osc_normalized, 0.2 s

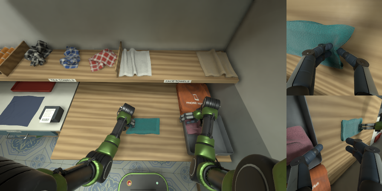R 486 -287 133, 0 63 -78, 1 78 63, 59, tips 0 -39 146, 12 37 146, -12 37 146. L 499 95 21, 0 -31 -95, 1 95 -31, 12, tips 0 17 145, 12 -12 147, -12 -14 147. Base. Head 0 54. Camera 106 -1 968, 58 0 -81, 0 -100 0

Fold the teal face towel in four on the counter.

[0.000, 0.000, 0.000, 0.000, 0.000, 0.000, 0.06, 0.000, 0.000, 0.000, 0.000, 0.000, 0.000, 0.000, 0.000, 0.000, 0.002, -0.004, -0.003, 0.000, 0.000, 0.000, 1.00, 0.000, -0.025, -0.004, 0.000, 0.014, -0.004, 0.000, 0.016, 0.001, 0.000, 0.000, 0.000, 0.000, 0.000]
